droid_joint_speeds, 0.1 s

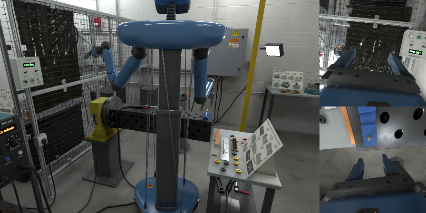R joints 24 7 104 1 -111 -14, 441 -373 234, 1 1 -100, 18 98 1, 54. L joints 60 35 135 1 -105 0, 346 677 670, 46 78 -42, -86 50 0, 94. Torso joints 769. Base. Camera -1322 13 791, 95 4 -31, 4 -100 1

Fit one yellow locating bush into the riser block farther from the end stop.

[0.63, -0.09, -0.12, -0.03, 0.19, 0.28, 0.43, 0.00, 0.00, 0.00, 0.00, 0.00, 0.00, 0.00, 0.000, 0.000, 0.000, 0.00]
